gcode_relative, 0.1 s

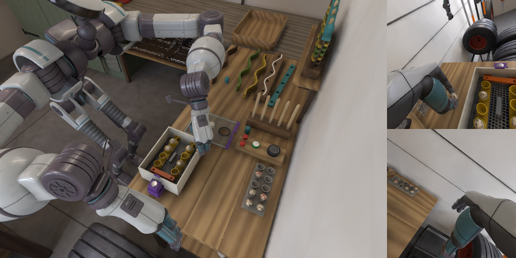R 751 -484 285, -1 0 -100, 100 0 -1, 119, tips 21 -14 152, 30 130 154, 6 130 155. L 723 -138 148, 0 0 -100, -70 71 0, 7, tips 21 -38 153, 24 -76 155, 8 -55 81. Base. Camera 930 -586 880, -29 56 -78, 90 44 -2

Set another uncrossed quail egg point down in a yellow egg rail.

T2 G91 G1 X-15.9 Y-1.7 Z-7.7 A0.0 B0.0 C0.0 S0.0
